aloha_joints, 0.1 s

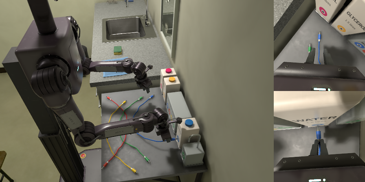R joints 9 5 -9 82 -17 -75 26, 543 -178 63, 25 0 -97, 0 -100 0, 6. L joints 2 12 -14 99 -24 -88 74, 480 196 107, 21 15 -97, 58 -81 0, 26. Torso joints 901. Base. Camera 337 -855 1057, 6 74 -67, 99 -12 -5
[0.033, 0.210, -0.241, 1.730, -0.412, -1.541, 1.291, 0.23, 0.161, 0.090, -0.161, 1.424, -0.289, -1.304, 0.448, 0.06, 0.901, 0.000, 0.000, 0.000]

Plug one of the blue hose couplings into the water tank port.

[0.032, 0.210, -0.241, 1.731, -0.412, -1.541, 1.291, 0.23, 0.184, 0.087, -0.161, 1.396, -0.287, -1.301, 0.444, 0.00, 0.901, 0.000, 0.000, 0.000]
